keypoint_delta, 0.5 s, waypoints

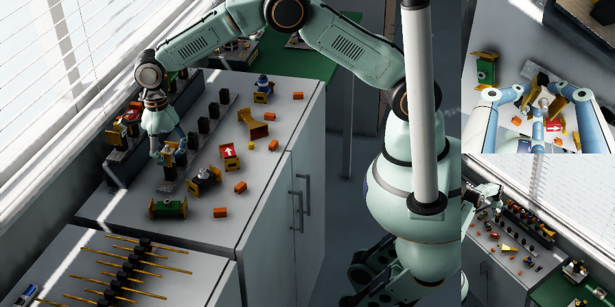R -245 905 1280, 1 100 0, 35 0 94, 35, tips 0 -24 146, 22 13 146, -23 13 147. Base. Camera 1002, -5 58 81, 100 9 0

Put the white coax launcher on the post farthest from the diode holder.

R499506498503501517493499491t500507497i486495495m515496494 B500501499
